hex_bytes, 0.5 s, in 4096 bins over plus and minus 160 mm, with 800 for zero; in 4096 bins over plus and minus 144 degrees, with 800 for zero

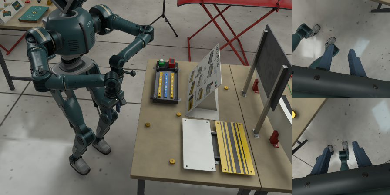R -132 940 956, 0 100 1, -61 1 -79, 49. L -128 973 1150, 0 100 0, -11 0 -99, 33. Base. Camera 1092, 2 66 75, 100 -3 0

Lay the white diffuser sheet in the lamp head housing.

8008008008008008008D3800800800800800800B3ED694968B3
